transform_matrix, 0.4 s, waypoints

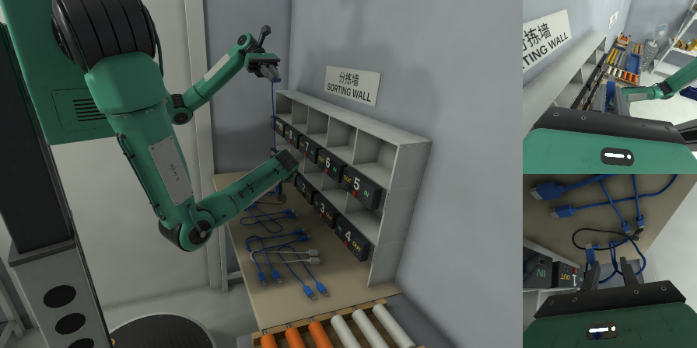R 566 -2 122, 22 68 -70, -95 31 -1, 38. L 573 -9 509, -9 -90 -43, -100 9 0, 15. Base. Camera 0 -775 605, 51 75 -42, 83 -56 1
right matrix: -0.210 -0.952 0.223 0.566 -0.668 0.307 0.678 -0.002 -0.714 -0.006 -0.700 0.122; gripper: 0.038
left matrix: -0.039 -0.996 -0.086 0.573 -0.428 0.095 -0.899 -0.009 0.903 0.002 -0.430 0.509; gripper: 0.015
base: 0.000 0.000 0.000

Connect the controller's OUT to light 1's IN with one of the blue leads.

right matrix: -0.265 -0.953 0.147 0.559 -0.838 0.303 0.453 -0.026 -0.477 -0.003 -0.879 0.077
left matrix: -0.040 -0.996 -0.086 0.573 -0.427 0.095 -0.899 -0.008 0.904 0.001 -0.429 0.511; gripper: 0.000
